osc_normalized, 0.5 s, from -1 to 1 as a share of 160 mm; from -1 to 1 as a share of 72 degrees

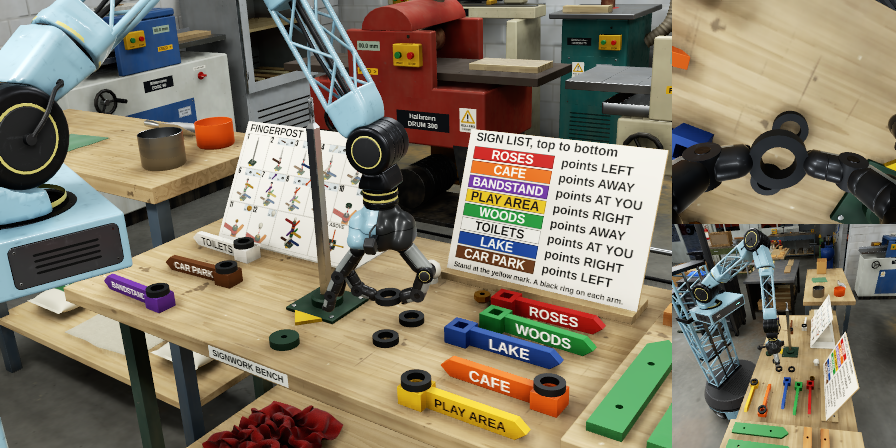R 612 -69 94, 0 0 -100, -64 76 0, 38, tips 0 -36 159, 30 97 176, 0 25 160, -30 98 175. Base. Camera -79 -1100 711, 47 81 -36, 85 -53 -7

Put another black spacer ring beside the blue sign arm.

[0.409, -0.239, -0.015, -0.001, -0.003, -0.534, 0.69, 0.000, 0.000, 0.000, 0.000, 0.000, 0.000, 0.000, 0.009, 0.000, 0.000, -0.012, -0.001, 0.000, 0.000, 0.000]
